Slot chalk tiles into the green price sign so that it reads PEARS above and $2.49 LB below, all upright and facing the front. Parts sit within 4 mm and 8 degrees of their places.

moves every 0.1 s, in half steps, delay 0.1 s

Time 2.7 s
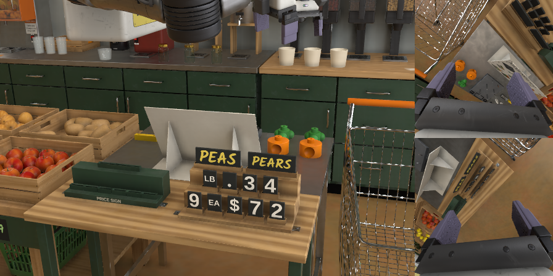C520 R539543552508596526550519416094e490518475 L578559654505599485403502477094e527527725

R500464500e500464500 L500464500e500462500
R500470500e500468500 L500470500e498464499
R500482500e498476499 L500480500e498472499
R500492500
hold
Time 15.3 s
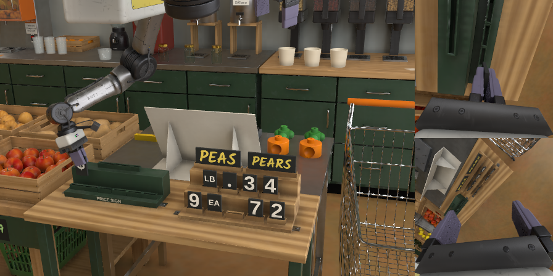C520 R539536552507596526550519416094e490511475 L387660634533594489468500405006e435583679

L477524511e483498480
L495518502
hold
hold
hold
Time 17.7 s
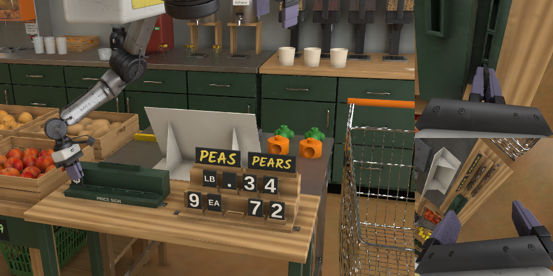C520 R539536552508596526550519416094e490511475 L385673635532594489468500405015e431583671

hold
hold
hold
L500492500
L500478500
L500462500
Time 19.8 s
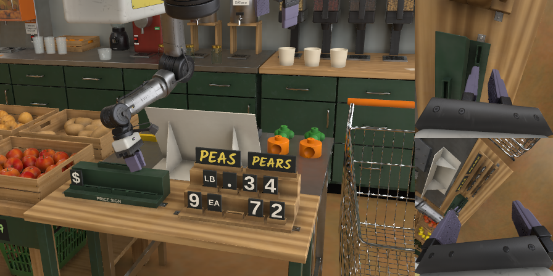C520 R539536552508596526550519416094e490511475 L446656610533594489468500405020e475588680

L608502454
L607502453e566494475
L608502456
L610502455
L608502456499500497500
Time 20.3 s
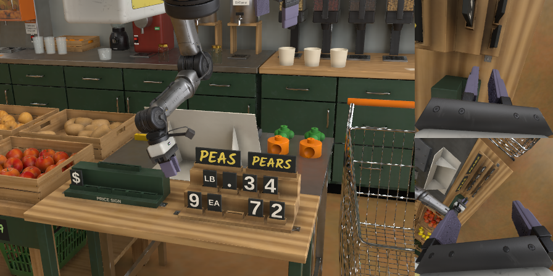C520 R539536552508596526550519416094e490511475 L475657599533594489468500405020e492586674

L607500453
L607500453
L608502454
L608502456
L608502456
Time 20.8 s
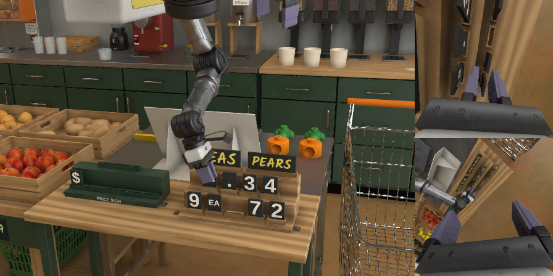C520 R539536552508596526550519416094e490511475 L504657587534593488468500405020e505583666

L606500455
L608500454
L608502454
L608502456
L602508457
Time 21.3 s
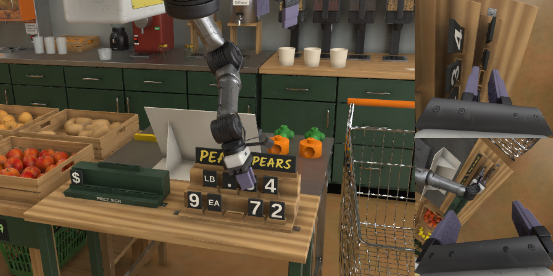C520 R539536552508596526550519416094e490511475 L532658575534593488468500405020e516578653

L593516462
L569524470
L538528483
L513524496
L500514500
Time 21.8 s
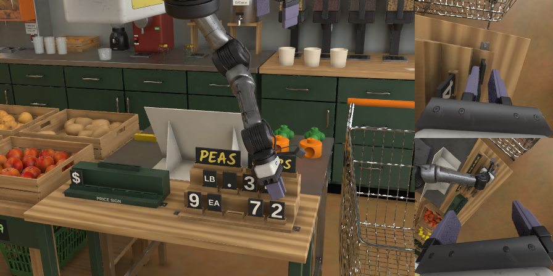C520 R539536552508596526550519416094e490511475 L547664569534593488468500405020e518575641

hold
hold
hold
L500510500
L500524500
L498538499
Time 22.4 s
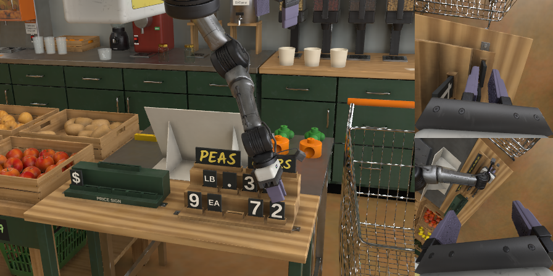C520 R539536552508596526550519416094e490511475 L547667569534593488468500405020e516576639

L498544499
L497538501
L497526501
hold
hold
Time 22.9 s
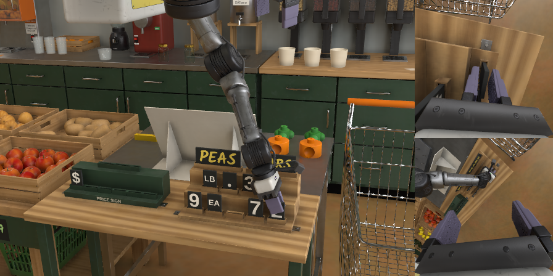C520 R539536552508596526550519416094e490511475 L547675569534593488468500405020e512577632

hold
L502500501498500499480
hold
hold
hold
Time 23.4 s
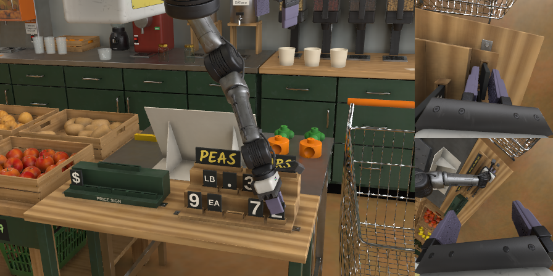C520 R539536552508596526550519416094e490511475 L547675569535593488468499405013e512577632

hold
hold
hold
hold
L501486498
L501470498
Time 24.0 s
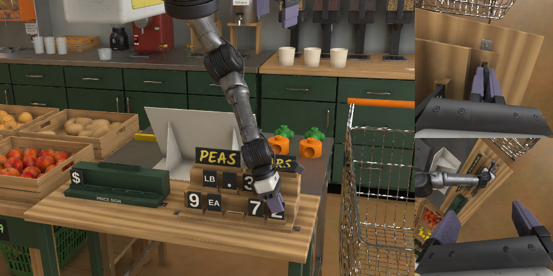C520 R539536552508596526550519416094e490511475 L547674569535593488468500405006e512577633

L503446499
L499428502500500500500
L496416504
L487414507
L469432513
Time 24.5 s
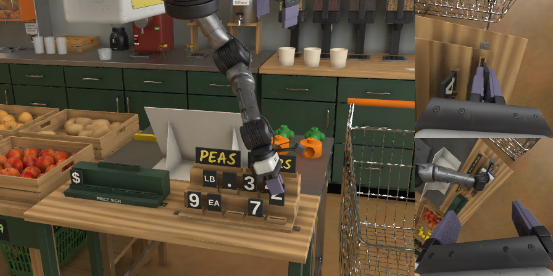C520 R539536552508596526550519416094e490511475 L546655570535593488468500405006e521574647

L446458522
L421484532
L406502540
L397510544
L394512545
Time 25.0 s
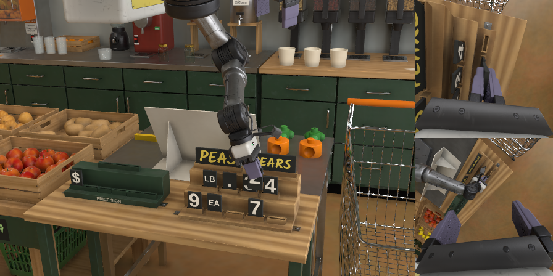C520 R539536552508596526550519416094e490511475 L526650578535593488468500405006e516578659

L394512545
L396512546
L394510545
L395510543
L397510544e455516527
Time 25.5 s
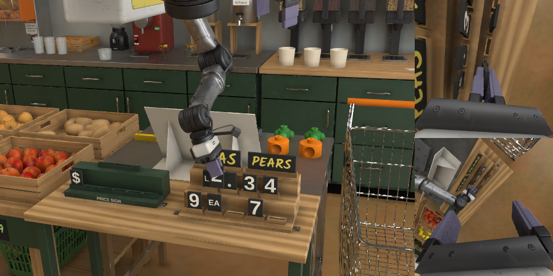C520 R539536552508596526550519416094e490511475 L498653589535593488468500405006e504583669

L394510545
L395510543
L394510545
L397510544
L397510544
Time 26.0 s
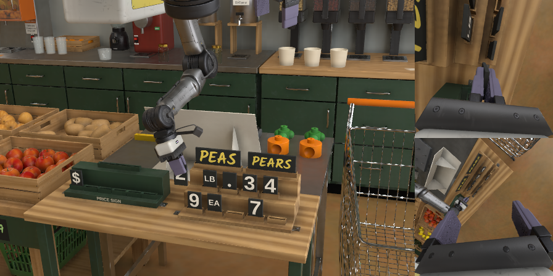C520 R539536552508596526550519416094e490511475 L471655601535593488468500405006e490587676

L395510543
L397510544
L396510546
L394510545e439504510
L395510543e439502505
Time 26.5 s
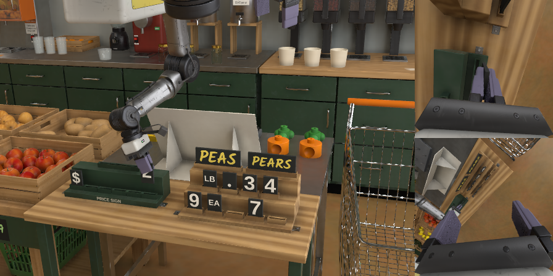C520 R539536552508596526550519416094e490511475 L443658612535593488468500405006e474588680

L395510543e436500506
L396510546e432498506
L396508546e431496503
L395508543e430494501
L395510543e428492497
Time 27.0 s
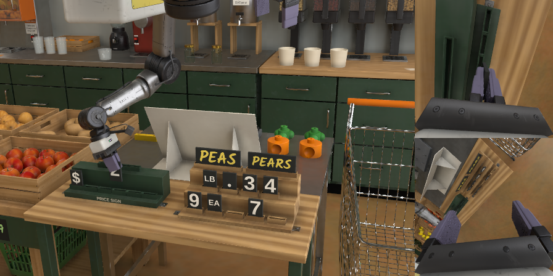C520 R539536552508596526550519416094e490511475 L416660624535593488468500405006e456588680

L405514542e432492493
L419518535
L449524521
L474524512
L492516503
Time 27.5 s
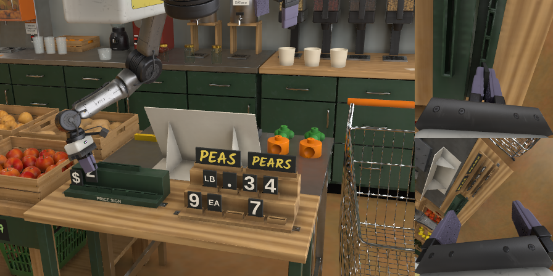C520 R539536552508596526550519416094e490511475 L398666631535593488468500405006e443586677

hold
hold
hold
L502508501
L500514500
L500516500
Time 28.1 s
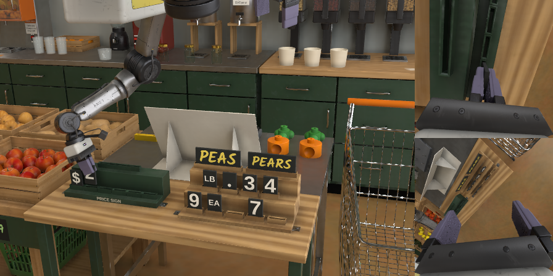C520 R539536552508596526550519416094e490511475 L398667631535593488468500405006e442586677

L498514499
L500516500
L500518500
L500516500
L500514500
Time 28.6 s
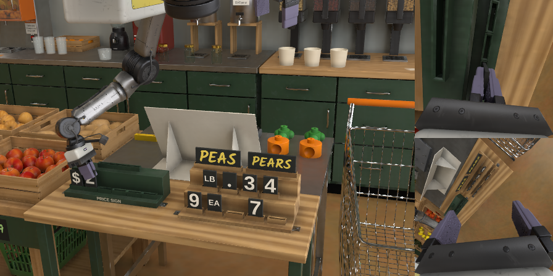C520 R539536552508596526550519416094e490511475 L398672631535593488468500405006e440586674

hold
L500504500
hold
hold
L500500500
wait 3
L500500500500500500514
hold
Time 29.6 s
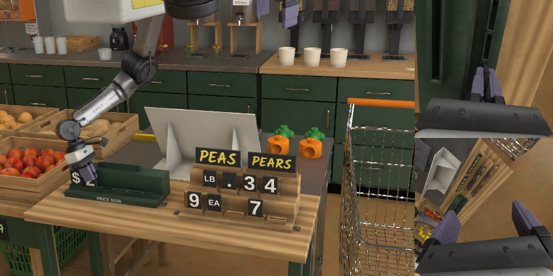C520 R539536552508596526550519416094e490511475 L398673631535593488468500405006e440586674

hold
hold
hold
L500490500
L500478500
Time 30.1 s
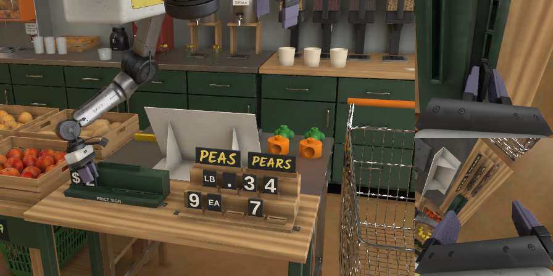C520 R539536552508596526550519416094e490511475 L398673631535593488468500405020e440586674

L502460501
L503444499
L513430497
L526424493
L547436486
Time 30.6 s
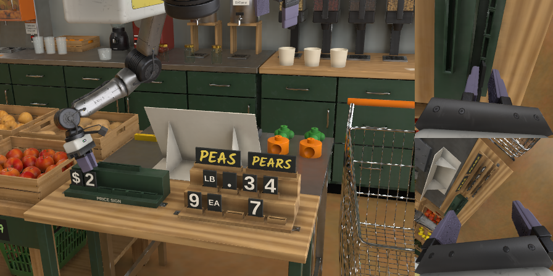C520 R539536552508596526550519416094e490511475 L399659631534593488468500405020e445585682

L567454478e555504519
L588474473500500500500
L603488469502500501500
L609496466
L610498464
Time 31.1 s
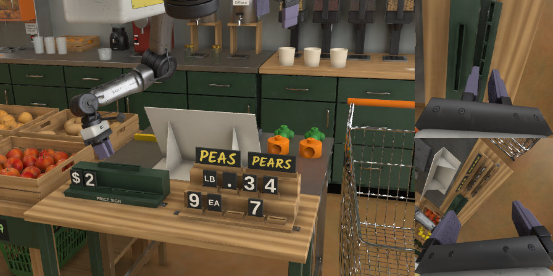C520 R539536552508596526550519416094e490511475 L420650624534593489468500405020e461586686

L612498465500500500500
L611496466501500503500e578498497
L611496466e579496495
L614498466
L614498466
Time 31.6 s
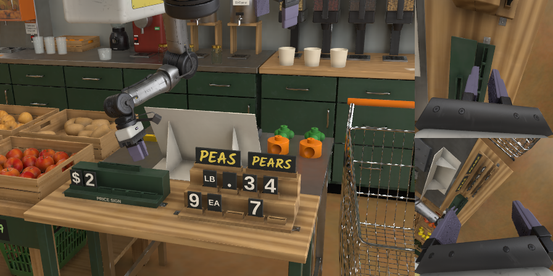C520 R539536552508596526550519416094e490511475 L449649616532594489468500405020e481586686

L612498465
L612496465501500503500
L611498466
L611496466
L610496464
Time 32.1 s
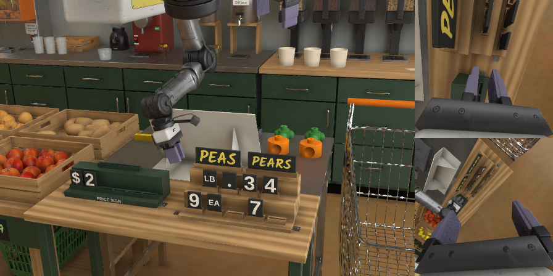C520 R539536552508596526550519416094e490511475 L479649607531594489468500405020e497582683

L612496465499500502500
L614498466
L603502469
L591506470
L564514481
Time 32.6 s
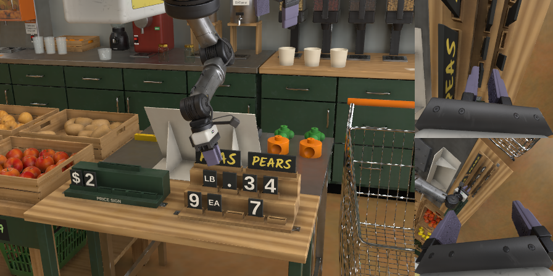C520 R539536552508596526550519416094e490511475 L507648599530595489468500405020e511578678

L535522489
L511520496
L503508499
hold
hold
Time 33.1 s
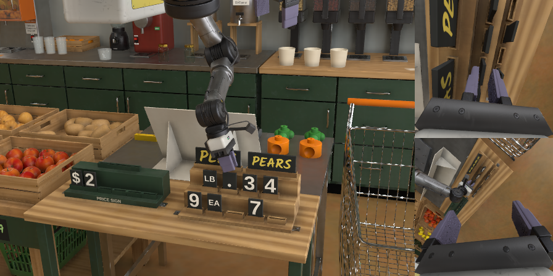C520 R539536552508596526550519416094e490511475 L514652596530595489467500405020e512577676

L498510499
L499524502
L499538502
L500544500
L498538499
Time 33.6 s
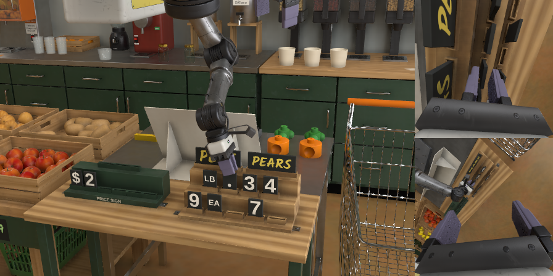C520 R539536552508596526550519416094e490511475 L514657597530595489468500405020e510579674

L498526499
L500512500
L500504500
hold
L499500502502500501480
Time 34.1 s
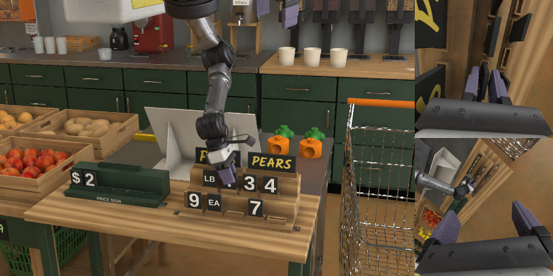C520 R539536552508596526550519416094e490511475 L514662596531595489468500405020e509580673

L500500500
hold
hold
hold
hold
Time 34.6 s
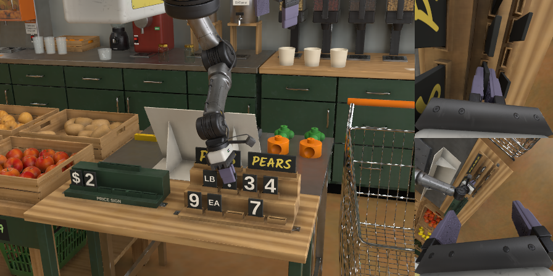C520 R539536552508596526550519416094e490511475 L514662596530595490468500405007e509580672

hold
hold
L500486500
L500470500
L500450500
L496436500
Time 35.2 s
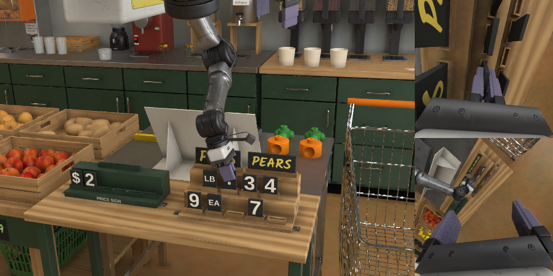C520 R539536552508596526550519416094e490511475 L514658596530595490468500405006e511578674

L489428504
L481430506
L473438509
L463446511
L453458514
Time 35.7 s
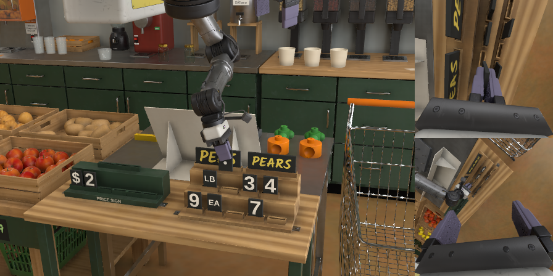C520 R539536552508596526550519416094e490511475 L509641598530595490467500405006e513576680

L442466518
L431476521
L421486523
L413500526
L403508527
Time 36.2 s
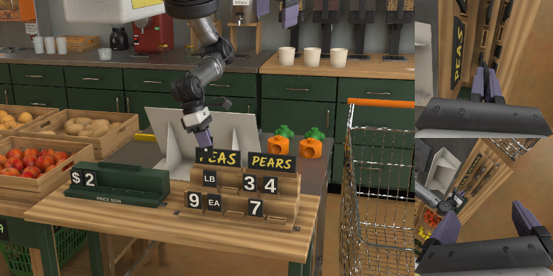C520 R539536552508596526550519416094e490511475 L492634603530595490468500405006e505579684

L397516531
L397524531
L399532532e444518505
L400534530e443516502
L400536530e441514502
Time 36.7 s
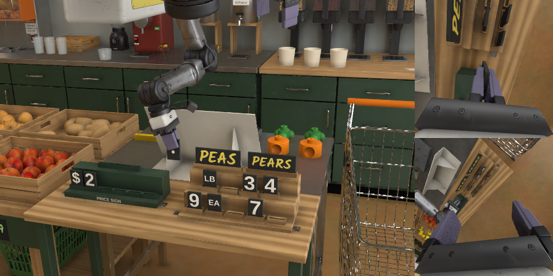C520 R539536552508596526550519416094e490511475 L465640611530595490468500405006e490584685

L400538530
L399538532
L399538532
L399538532500500500500
L401538531
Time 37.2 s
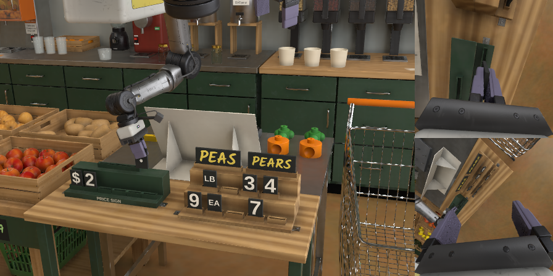C520 R539536552508596526550519416094e490511475 L439650618531595490468500405006e472587685

L401538528
L402540529
L413546526e441504479
L431548521
L461542511
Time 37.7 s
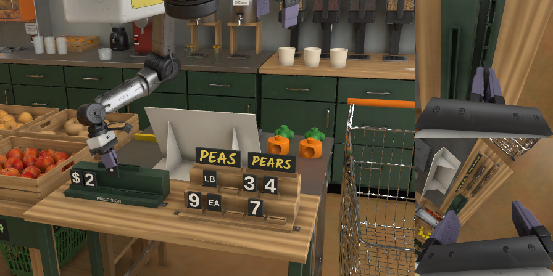C520 R539536552507596526550519416094e490511475 L414661625531595490467500405006e456588680

L480532508
L496518503
L500506500
hold
L500500500
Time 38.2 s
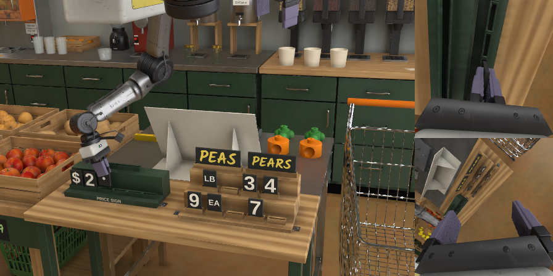C520 R539536552508596526550519416094e490511475 L410666627530595490468500405006e453588679

L500502500
L500506500
L500512500
L500514500
L500516500
L499516502
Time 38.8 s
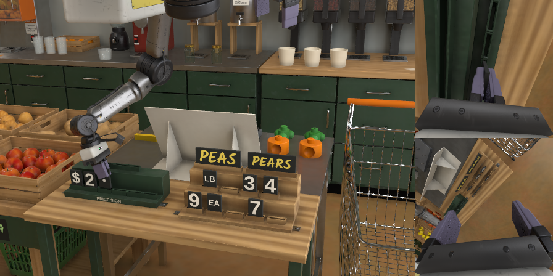C520 R539536552508596526550519416094e490511475 L410669627530595490468500405006e453588677

L500518500
L500518500
L500514500
hold
L500504500
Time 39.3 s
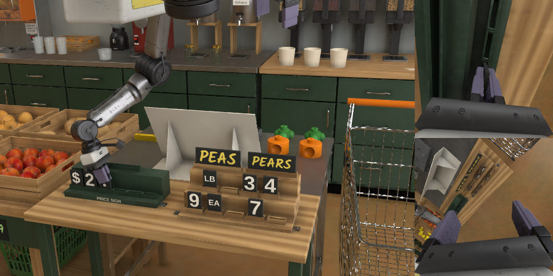C520 R539536552508596526550519416094e490511475 L410673627531595490468500405006e452588676

hold
hold
L500500500
hold
hold
hold
L500500500500500500514
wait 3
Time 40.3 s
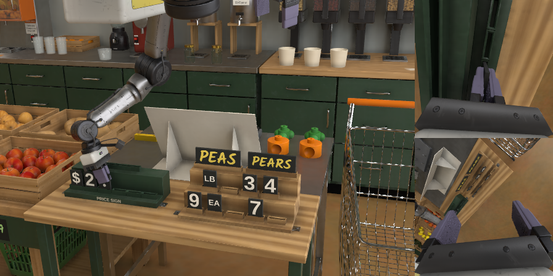C520 R539536552508596526550519416094e490511475 L410673627530595490468500405013e452588676

hold
hold
hold
L500490500
L500478500
L500460500
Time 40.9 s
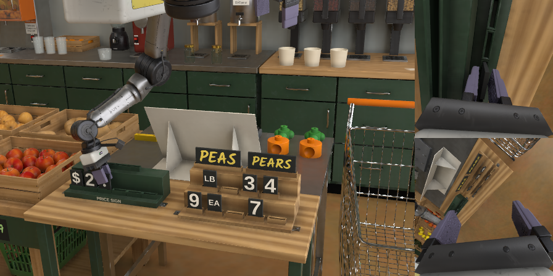C520 R539536552508596526550519416094e490511475 L410671627530595490468500405020e452588677

L503444499
L511428496
L523422494
L539430489
L556444483
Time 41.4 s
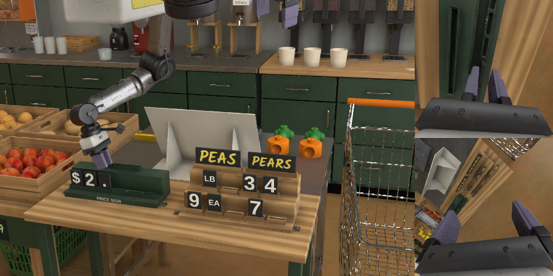C520 R539536552508596526550519416094e490511475 L413655626530595490467500405020e457587685

L575464475e557500506
L591482470499500497500
L604494467
L608498467
L612500465
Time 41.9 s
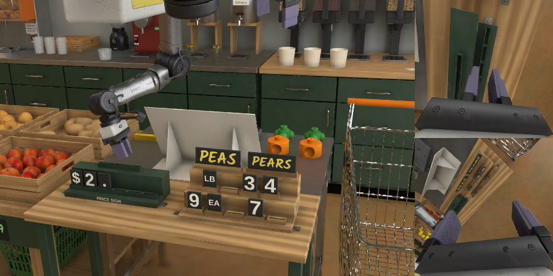C520 R539536552508596526550519416094e490511475 L435648619531595489467500405020e473586686

L612500465
L610500464499500497500
L612500465
L612500465e570488486
L612498465
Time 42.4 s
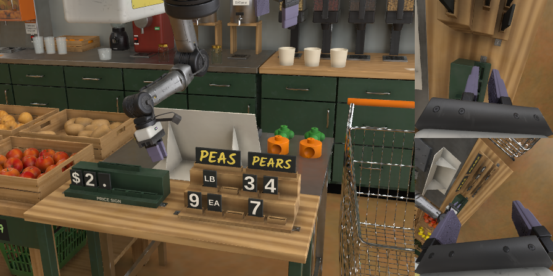C520 R539536552508596526550519416094e490511475 L465648610532594489468500405020e491584684

L612498465
L611500466
L611500466499500497500
L612498465
L610498464
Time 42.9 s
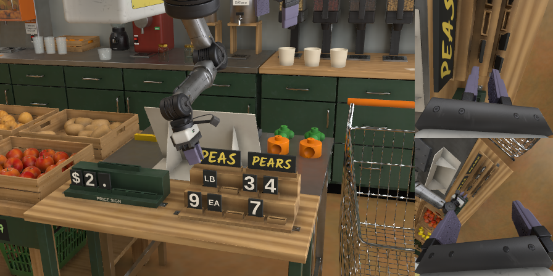C520 R539536552508596526550519416094e490511475 L494648601533594489467500405020e506580679

L610500464
L612500465
L611498466
L612498465
L607500465
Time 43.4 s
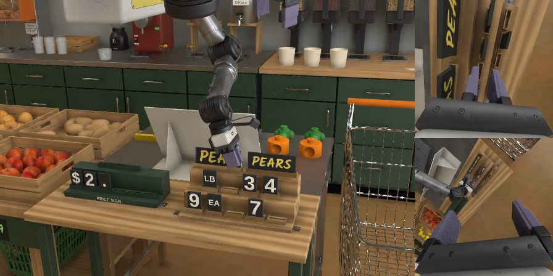C520 R539536552508596526550519416094e490511475 L523648593533594489468500405020e519574672

L597502468
L581506476
L553514484
L524524492
L505520498
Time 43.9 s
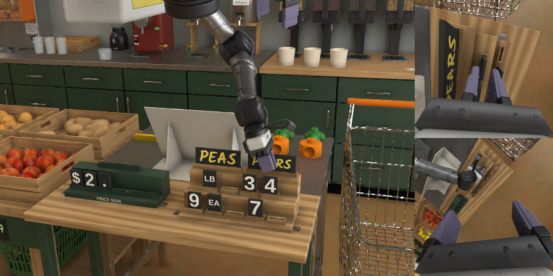C520 R539536552508596526550519416094e490511475 L544650586533594489468500405020e524571664

hold
hold
hold
L497512501
L497524501
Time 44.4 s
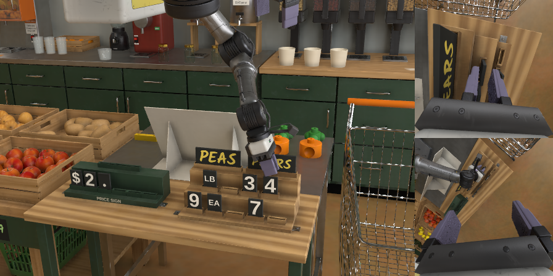C520 R539536552508596526550519416094e490511475 L544652586533594489467500405020e524572664

L496538498
L498544499
L500538500
L502526501
L500514500498500499500
